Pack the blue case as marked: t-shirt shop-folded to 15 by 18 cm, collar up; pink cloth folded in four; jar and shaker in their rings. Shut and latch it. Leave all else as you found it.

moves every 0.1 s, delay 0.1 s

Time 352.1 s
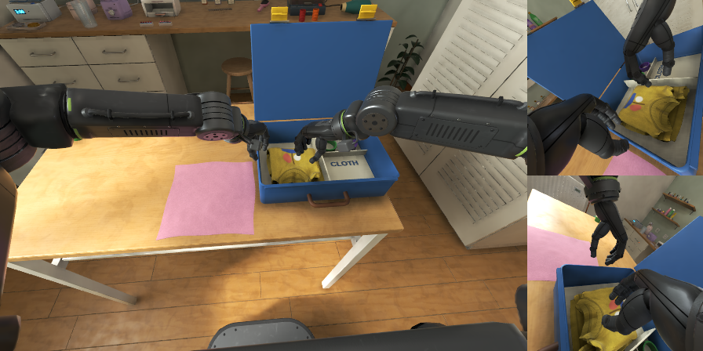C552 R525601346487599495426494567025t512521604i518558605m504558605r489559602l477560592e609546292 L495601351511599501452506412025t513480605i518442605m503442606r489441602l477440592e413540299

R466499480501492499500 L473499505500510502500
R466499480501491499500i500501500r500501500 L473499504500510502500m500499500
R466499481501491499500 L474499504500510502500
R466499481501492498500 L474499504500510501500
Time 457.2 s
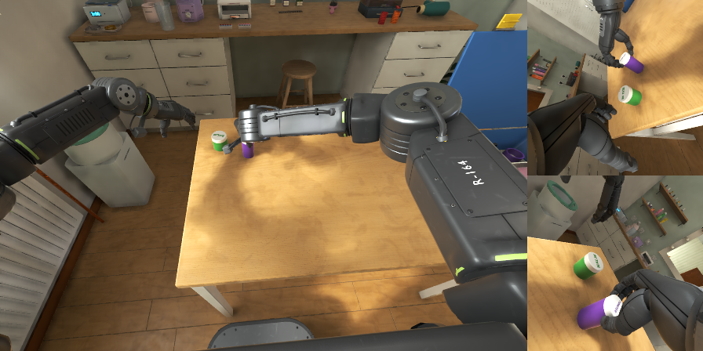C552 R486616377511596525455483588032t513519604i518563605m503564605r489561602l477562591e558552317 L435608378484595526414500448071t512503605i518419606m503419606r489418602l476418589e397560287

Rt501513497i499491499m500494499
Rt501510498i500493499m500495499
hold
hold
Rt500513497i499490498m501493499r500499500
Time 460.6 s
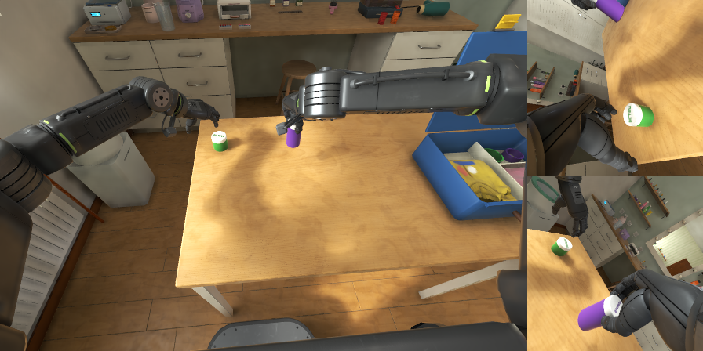C552 R519588361513596524463483591031t513519604i517562606m503564605r489558602l477559591e592534304 L452609384483592534411500455071t512503605i518419606m503419606r489418602l476418589e406561294

R519494487 L515505502502501501500
R516495489 L515505502
R512496491 L515505502502501501500
R508497494 L514506502502501500500
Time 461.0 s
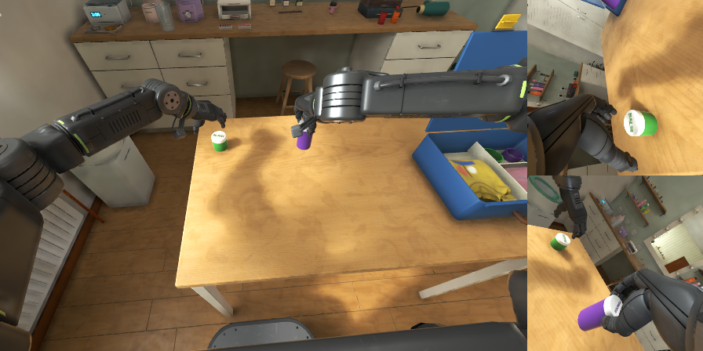C552 R526586358513596524465482592031t513519604i517562606m503564605r489558602l477559591e598534300 L457611386482592536410500456071t512503605i518419606m503419606r489418602l476418589e409562296

R504498496 L513506501502501500500
L510505501502501500500
L508503500
L506502500
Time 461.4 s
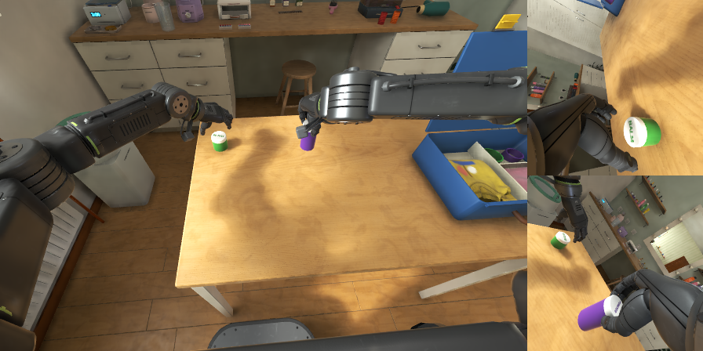C552 R527586357513596523465482592031t513519604i517562606m503564605r489558602l477559591e600534298 L461613387482591538410500457071t512503605i518419606m503419606r489418602l476418589e411563297

hold
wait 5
R499500499 L499499498
hold
hold
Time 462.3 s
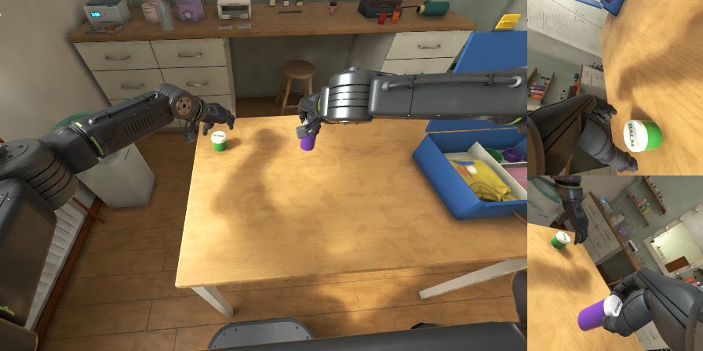C552 R527586357513596523465483592031t513519604i517562606m503564605r489558602l477559591e600534298 L463614387482591538409500458071t512503605i518419606m503419606r489418602l476418589e412563298

Rt500519495i500487497m501492498r500499500 L499499499
hold
hold
hold
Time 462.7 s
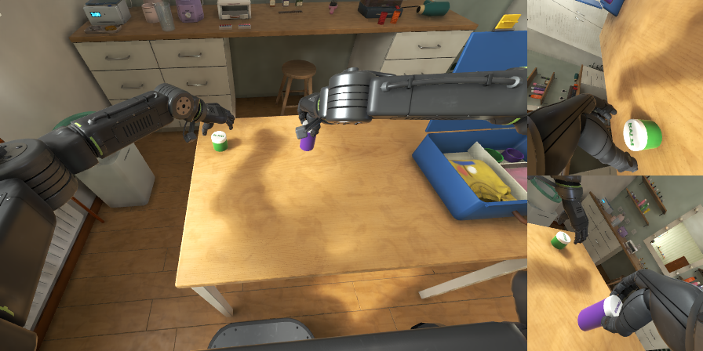C552 R527586357513596523465483592031t512519604i518561605m503564605r489557602l477559591e600534298 L462614387482591538409500458071t512503605i518419606m503419606r489418602l476418589e412563298

L500503498t500498500
L499507498t500493501i499502500m500501500r500501500l500501500
Rt502519495i499489497 L499512499t500499500i499499500m500500499
L499515499t500494501i500503501m500502500r500502500l500501501
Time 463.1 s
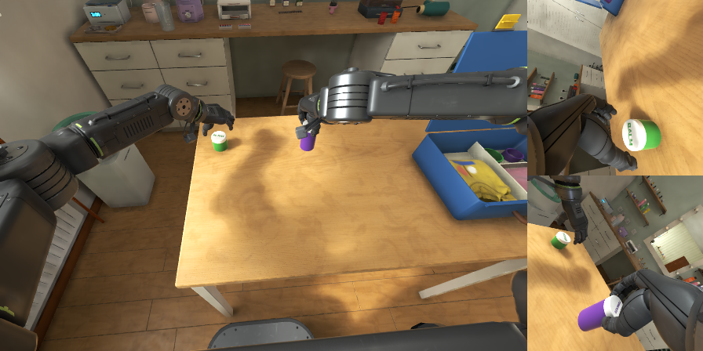C552 R527586357513596523465483592031t511519604i518561605m504564605r489557602l477559591e600534298 L462615387482591538409500458069t512500605i518419606m503419606r489419602l477419589e412564298

L499515499t500502499i500501499
L499513499t500499500i500500499r500502500l500502501
L500510499t500493500i500502500m500503500
L500508498t500499500i500502500r500502500l500502501
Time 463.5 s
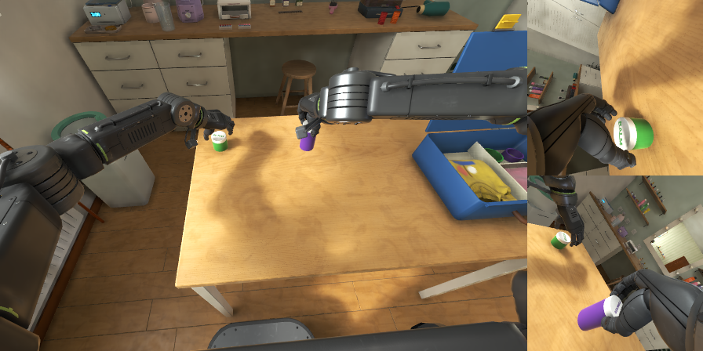C552 R527586357513596523465483592031t512518604i518561605m504563605r489557602l477559591e600534298 L462620387482591538409500458065t512499605i518421605m504421605r489421602l476420590e413567297

Rt503520495 L500507498t500499500i500503500m500501500
L500505498t501493500i500506500m500503500
Lt500502500i500499500m500501500
Lt500495500i500503500m500503500
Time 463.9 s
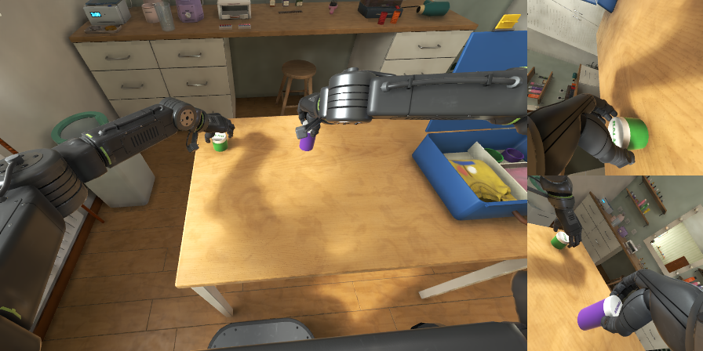C552 R527586357513596523465483592031t513519604i518561605m504563605r489557602l477559591e600534298 L462623387482591538409500458058t513494605i517424606m504423605r489422602l476422591e414568297

Lt500506499i500498500m500499500
Lt500504499i500499500m500499500r500501500
L500500499
Lt500499500m500501500r500503500l500502501
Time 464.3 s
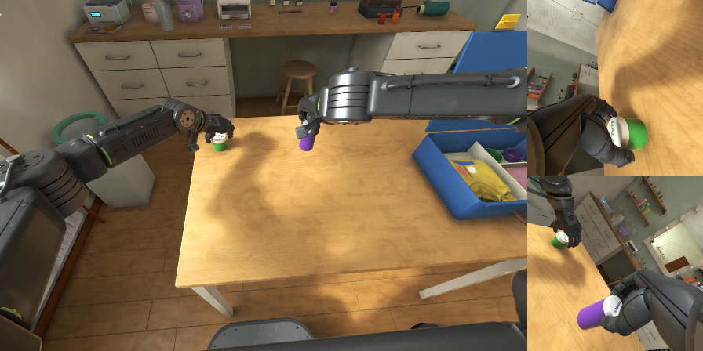C552 R527586357513596523465483592031t513519604i518561605m504563605r489557602l477559591e600534298 L462623387482591538409500458059t513496605i517424606m504424605r489423602l476422591e414568297

Lt500491500i500504500m500503500
Lt500499500i500499500m499500500
Lt500492500i500503500m500503500
Lt500501500i500501500r500502500l501502500
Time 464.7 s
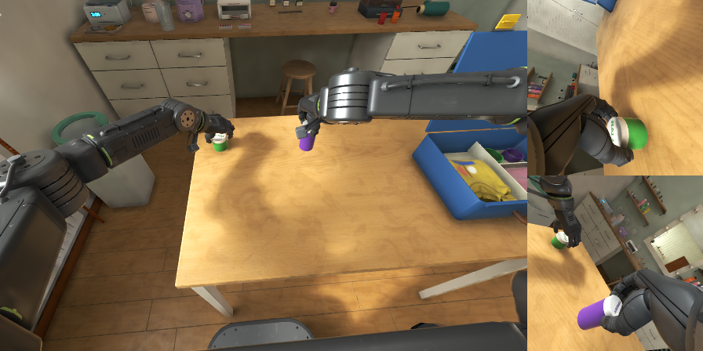C552 R527586357513596523465483592031t513519604i518561605m504563605r489557602l477559591e600534298 L462623387482591538409500458054t513492605i517425606m503425605r489425602l476424591e414568297

Lt500498500i500500499m500501500
Lt500492499i500503500m500503500r500504500l500503500
Lt500501500
Lt500496500i500504500l500503500
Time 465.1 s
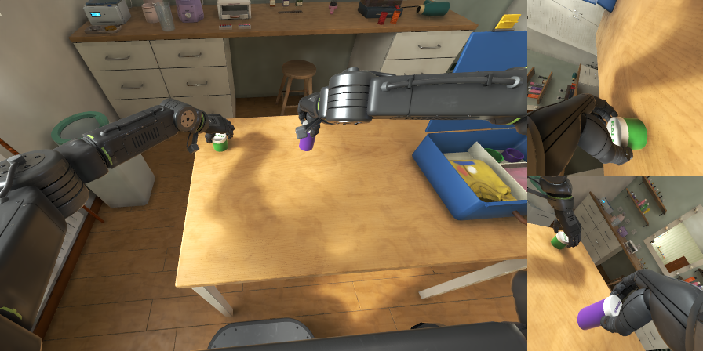C552 R527586357513596523465483592031t513519604i518561605m504563605r489557602l477559591e600534298 L462623387482591538409500458050t513489605i517426605m503427605r489428602l477426592e414568297

Lt500504500i500502500l500501500
Lt500501500i500503500m500500499r500502500l500502500
Lt500493499m500502499r500505500l500504500
Lt501484498i500507500m500504500r500501500l500501500
Lt502478496i500510499m500506500r500503500l500502500
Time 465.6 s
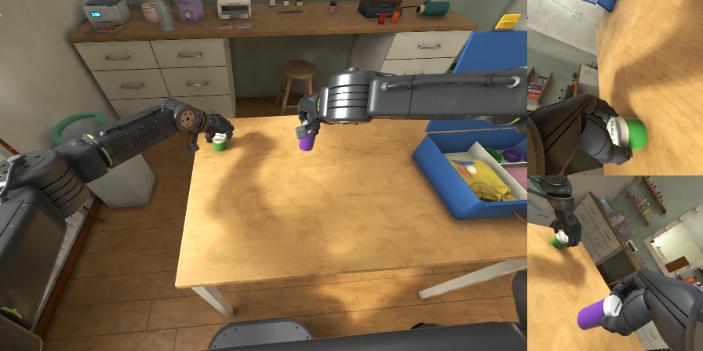C552 R527586357513596523465483592031t513519604i518561605m504563605r489557602l477559591e600534298 L462623387482591538409500458047t512489604i517430606m503430605r489432602l477431592e414568297

Lt501481496
Lt501481496i500513498m500509498r500504500l500503500
hold
Lt501481496l500502500
Lt501480496r500503499
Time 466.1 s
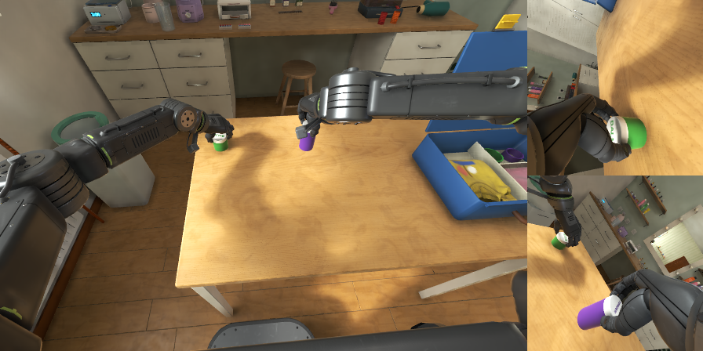C552 R527586357513596523465483592031t513519604i518561605m504563605r489557602l477559591e600534298 L462623387482591538409500458043t513486604i518431605m503430605r489435602l477434592e414568297

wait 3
L500497499
Rt501519495i499488497 L500494498
L500489498
L500484497
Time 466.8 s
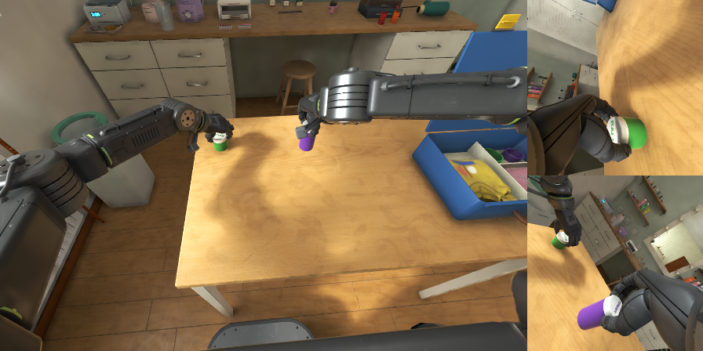C552 R527586357513596523465483592031t513519604i518561605m504563605r489557602l477559591e600534298 L462623387482591538409500458043t513487604i518431605m503431605r489436602l477435592e414568297

L500480496500501500500e497489502
L500477495e495486501
L500476493500502500500
L501476489500504500500
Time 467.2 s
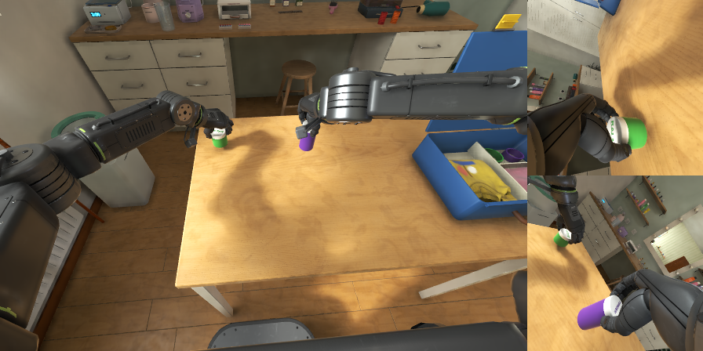C552 R527586357513596523464483592031t513518604i518561605m504563605r489557602l477559591e600534298 L462617386483591538409500458043t513487604i518431605m503431605r489436602l477435592e412565297

L503477486500505500500
L504478482500505500500
L505479479500505500500
L505480477500505500500
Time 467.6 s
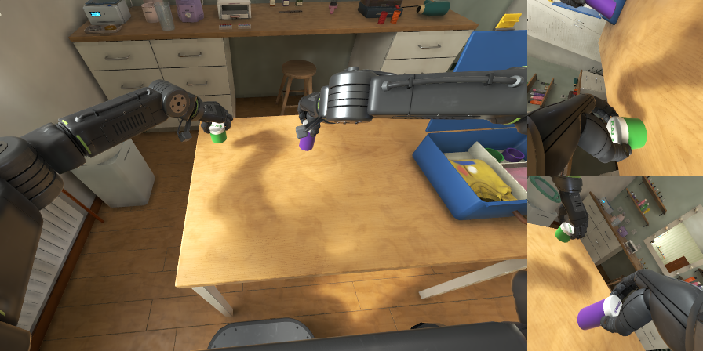C552 R527586357513596523465483592031t513518604i518561605m504563605r489557602l477559591e600534298 L463609382484591539407500463043t513487604i518431605m503431605r489436602l477435592e408561296

L506481476500505500500
L506482476499505500500
L506482476499505500500
L506484477499505500500
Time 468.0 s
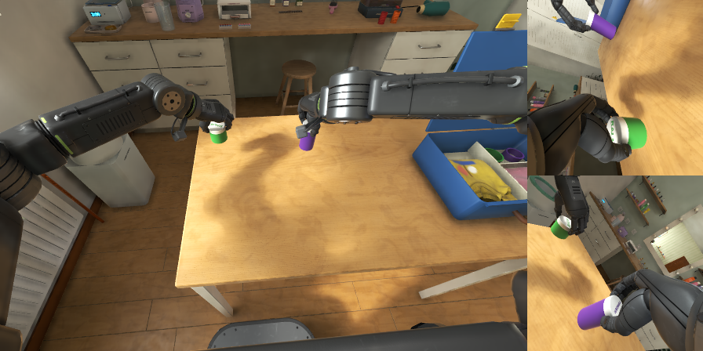C552 R527586357513596523465483592031t513518604i518561605m504563605r489557602l477559591e600534298 L465603375486590541405500468043t513487604i518431605m503431605r489436602l477435592e403558293

L506485477500505500500
L507485477500506500500
L507486476500506500500
L507486476500506500500e492492494
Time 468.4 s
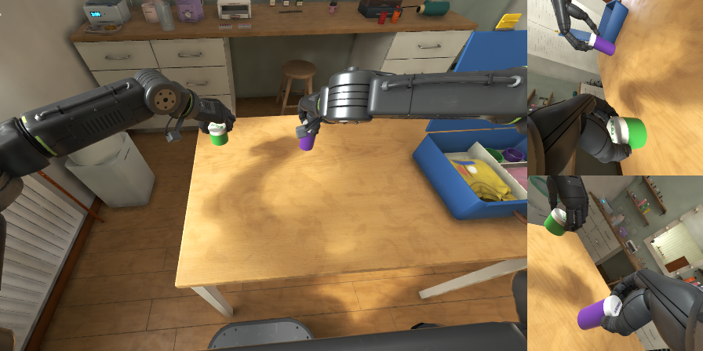C552 R527586357513596523464483592031t513518604i518561605m504563605r489557602l477559591e600534298 L467598368489590541404500474043t513487604i518431605m503431605r489436602l477435592e400556290

L507487476500505500500
L507488476499505500500
L507490478499505500500t500479496i499512499m501508499r501501500
L506492481499504500500
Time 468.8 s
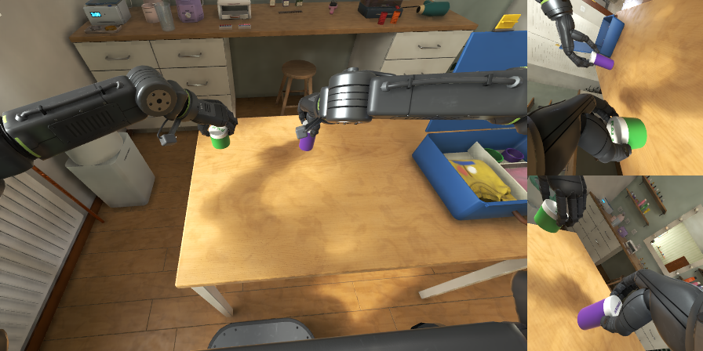C552 R527586357513596523464483592031t513518604i518561605m504563605r489557602l477559591e600534299 L470594360491590542402500480043t513487604i518431605m503431605r489436602l477435592e397554288

L505494485500503500500
Rt500519495 L504496489500502500500
hold
hold
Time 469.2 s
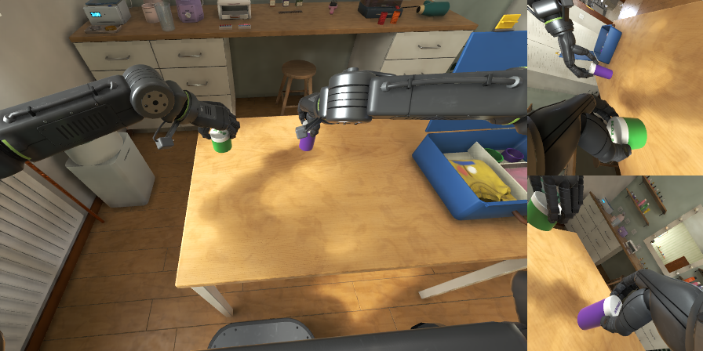C552 R527586357513596523464483592031t513518604i518561605m504563605r489557602l477559591e600534299 L472592355493590542401500484043t512487605i518431605m504431605r490436602l477435592e395553287

hold
hold
B500499500
B500495500
B499489500
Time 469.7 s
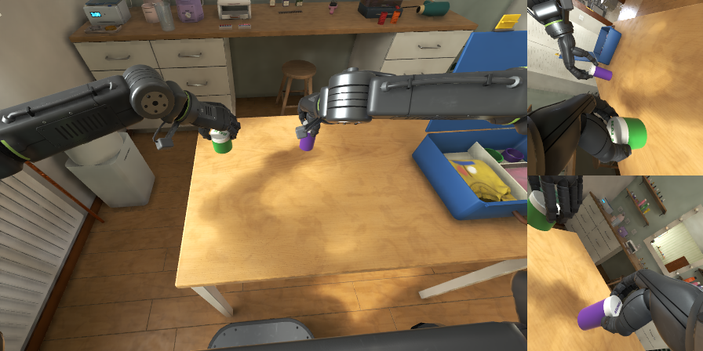C552 R527586357513596523464483592031t512518604i518561605m504563605r489557602l477559591e600534299 L472592354493591542401500484043t512487605i518431605m504431605r490436602l477435592e395553287

B498482500
B498476500
B498471500
B497465499
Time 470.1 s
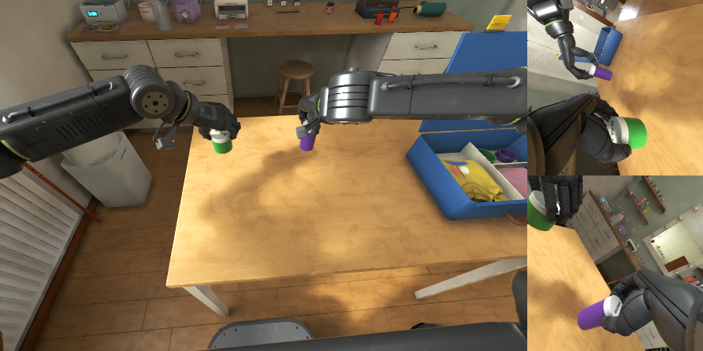C552 R527586357513596523465483592031t512518604i518561605m504563605r489557602l477559591e601534299 L472592354493591542401500484043t512487605i518431605m504431605r490436602l477435592e396553287

R500499499 B497460499
B496455500
B496451500
B495446499
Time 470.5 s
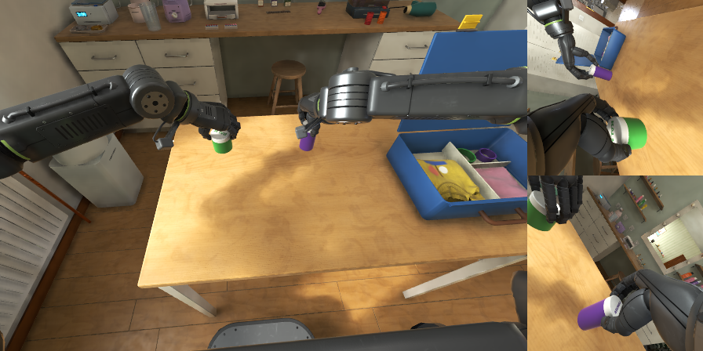C552 R527586357513596523465483592031t512518604i518561605m504563605r489557602l477559591e601534299 L472592354493591542401500484043t512487605i518431605m504431605r490436602l477435592e396553287

B495442499
B495439499
B495436499
B494433499
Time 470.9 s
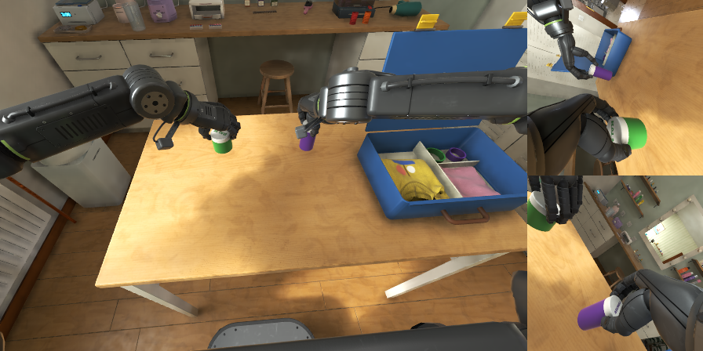C552 R527586357513596523465483592031t512518604i518561605m504563605r489557602l477559591e600534299 L472592354493591542401500484043t512487605i518431605m504431605r490436602l477435592e396553287

B494431500
B494429500
B494428499
B494428499
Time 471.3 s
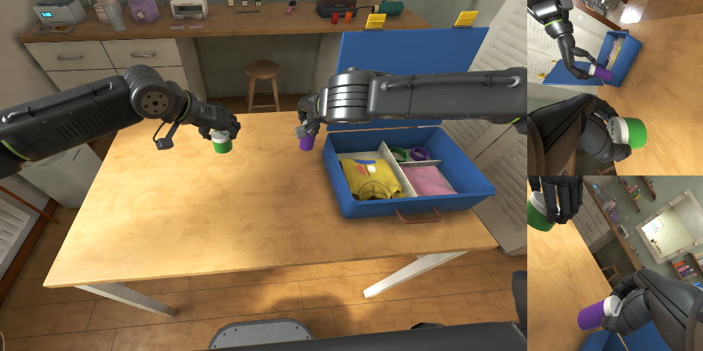C552 R527586357513596523464483592031t512518604i518561605m504563605r489557602l477559591e600534299 L472592354493591542401500484043t512487605i518431605m504431605r490436602l477435592e395553287

B494428499
B494428499
Rt502519495 B494429499
B495430500
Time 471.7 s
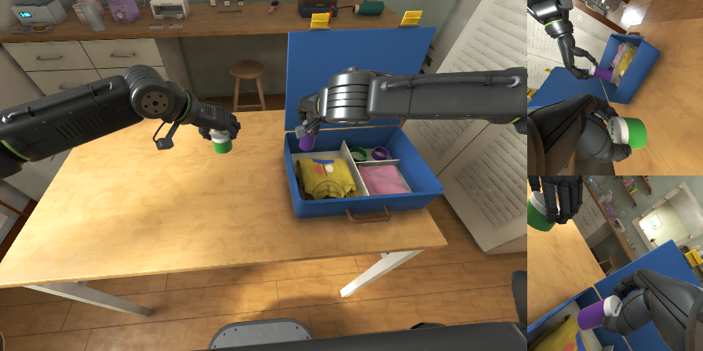C552 R527586357513596523465483592031t512518604i518561605m504563605r489557602l477559591e600534299 L472592354493591542401500484043t512487605i518431605m504431605r490436602l477435592e395553287

B495432500
B495435499
B494438499
Lt502479495m500508498 B495441499
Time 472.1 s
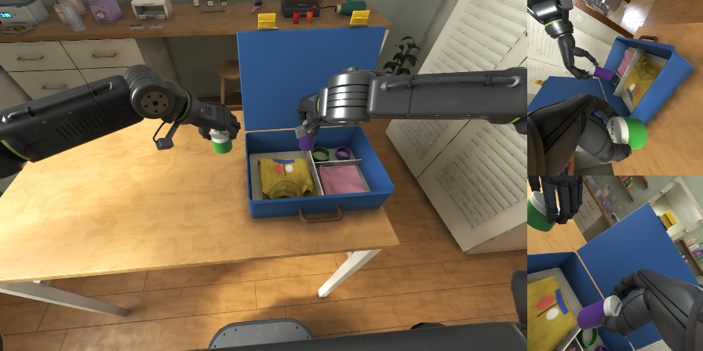C552 R527586357513596523465483592031t513518604i518561605m504563605r489557602l477559591e600534299 L472592354493591542401499484043t512487605i518431605m504431605r490436602l477435592e395553287

B495445500
B496449500
B496453500
B497458499
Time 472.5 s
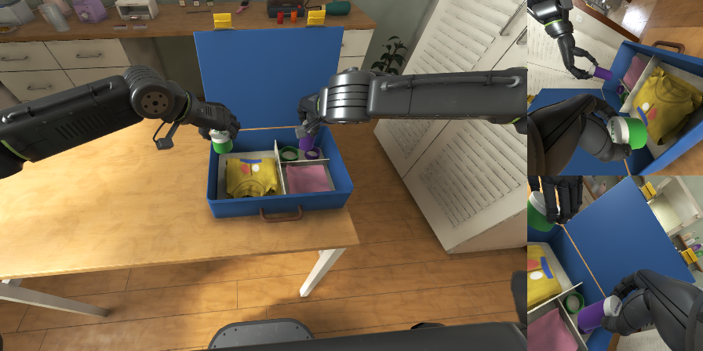C552 R527586357513596523465482592031t513518604i518561605m504563605r489557602l477559591e599534299 L472592354493591542401499484043t513486605i518431605m504431605r490436602l477435592e395553287

B497464499
B497469500
B498475500
B499481500
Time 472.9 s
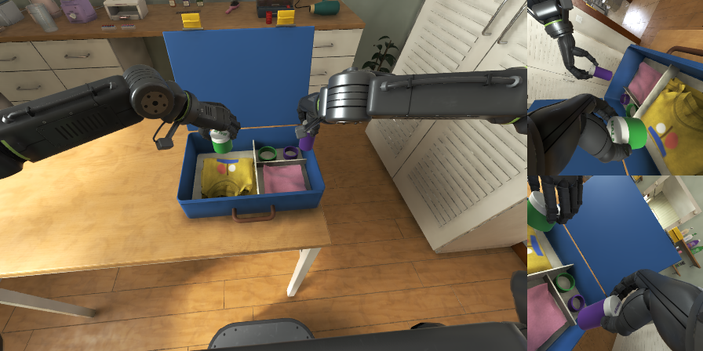C552 R527586357513596523465483592031t513518604i518561605m504563605r489557602l477559591e599534299 L472592354493591542401499484043t513486604i518431605m503431605r490436602l477435592e395553287

B499487500
Lt500479495 B499492500
hold
hold
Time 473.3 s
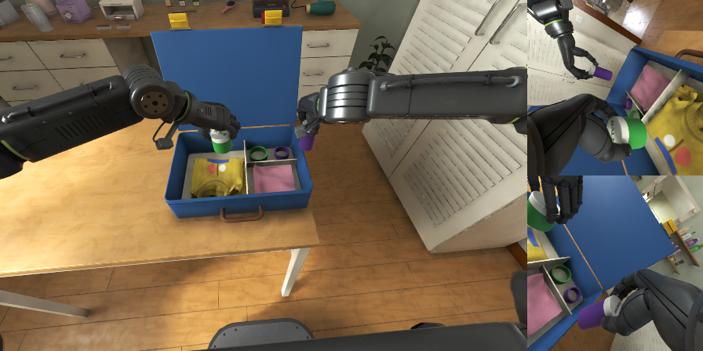C552 R527586357513596523464483592031t513518604i518561605m504563605r489557602l477559591e599534299 L472592354493591542401499484043t513486604i518431605m503431605r490436602l477435592e395553287

hold
hold
hold
L502499500
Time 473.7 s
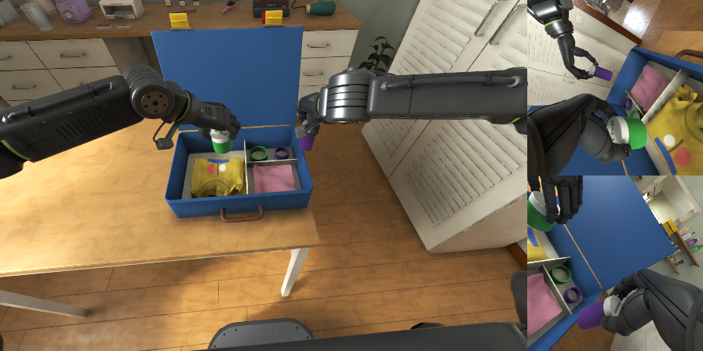C552 R527586357513596523464483592031t513518604i518561605m504563605r489557602l477559591e600534299 L472592354493591542401500484043t513486604i518431605m503431605r490436602l477435592e396553287

L504499501
L507499503500501500500
L511500506
L515501508
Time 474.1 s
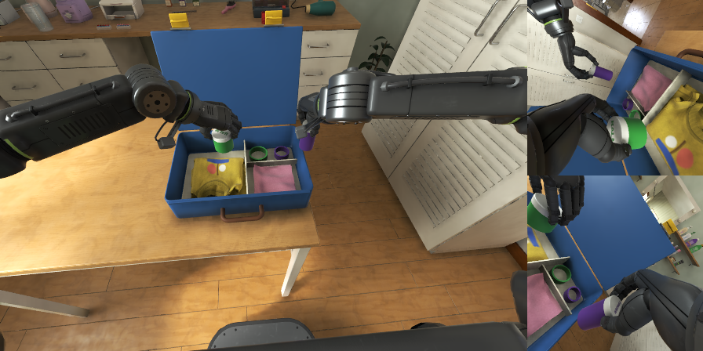C552 R527586357513596523465483592031t513518604i518561605m504563605r489557602l477559591e600534299 L473592355493591542401500484043t513486604i518431605m503431605r490436602l477435592e396553288

L518502510501501500500t499479495
L519503511501502500500
L519504512
L518505512500502500500
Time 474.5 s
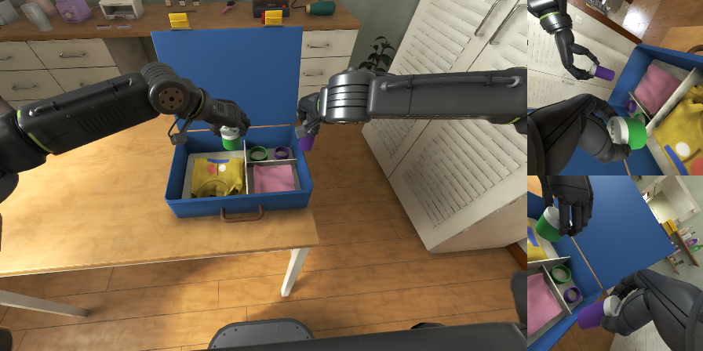C552 R527586357513596523465483592031t513518604i518561605m504563605r489557602l477559591e600534299 L478593359494591542401500486043t512486604i518431605m503431605r490436602l477435592e401554292

L517505511500502500500
L516506511
L515507510501502500500
L514507510
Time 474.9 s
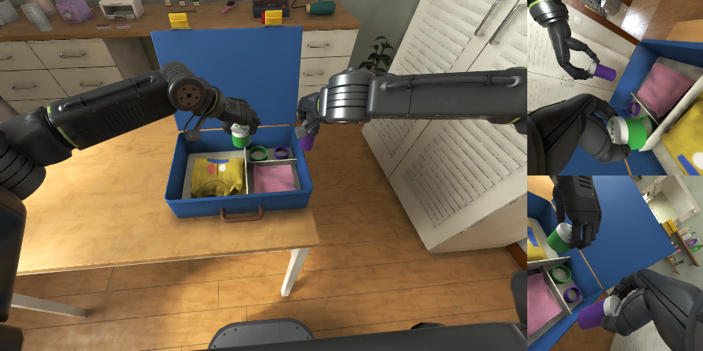C552 R527586357513596523465483592031t513518604i518561605m504563605r489557602l477559591e600534299 L484595363494591541401499488043t512486604i518431605m503431605r490436602l477435592e407555296

L513508511501502500500
L512510511
L513512511
L512514511
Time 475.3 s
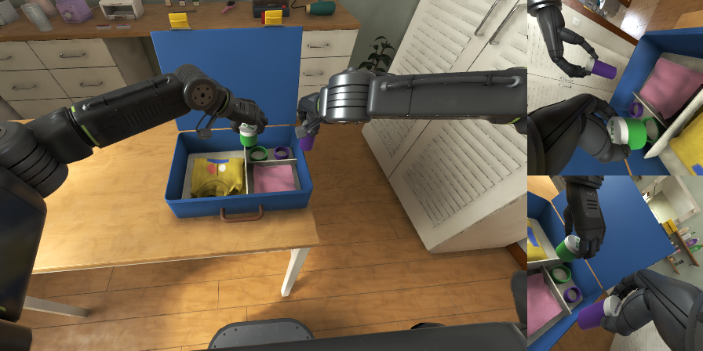C552 R527586357513596523465483592031t513518604i518561605m504563605r489557602l477559591e600534299 L489598367495591542400499490043t512486604i518431605m503431605r490436602l477435592e413557299

L511516511500501500500
L509518509t502479495r500501501
L506519507e513508504
L503519504
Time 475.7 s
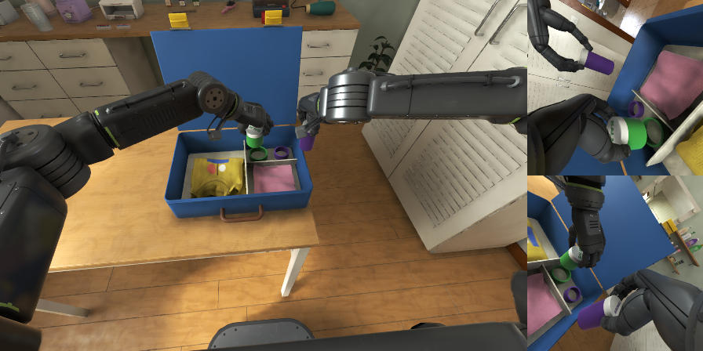C552 R527586357513596523465483592031t513518604i518561605m504563605r489557602l477559591e600534299 L493604371496591542400499491043t512486604i518431605m503431605r490436602l477435592e419560301

L501519502
L500517501
L500515500
L499511500
